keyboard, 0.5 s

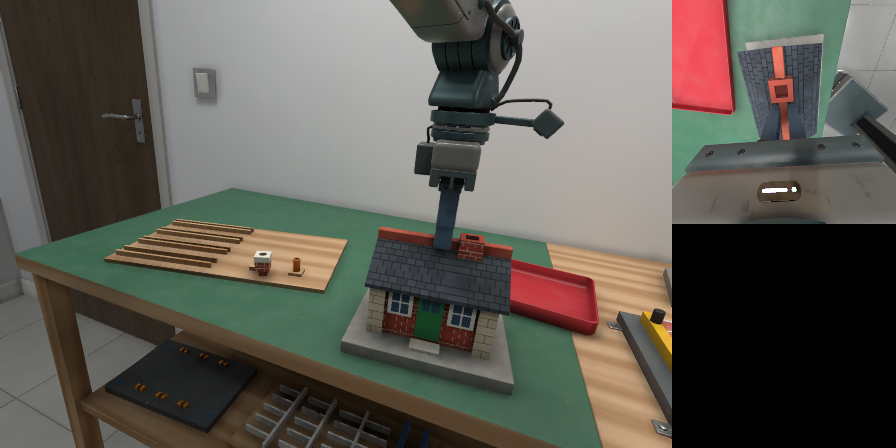R 144 161 431, 0 100 0, -32 0 -95, 11. Camera 305, 2 33 94, 100 -5 0

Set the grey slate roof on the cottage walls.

> a1 f2 z11
